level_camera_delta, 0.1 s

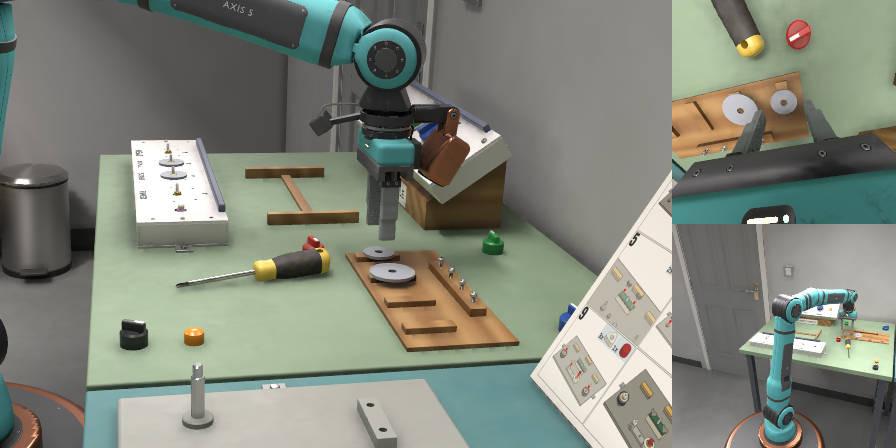R 76 390 1204, 0 100 0, -22 0 98, 54. Base. Camera 448, 1 31 95, 100 -4 0

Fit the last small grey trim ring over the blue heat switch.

R500514500 B500500500
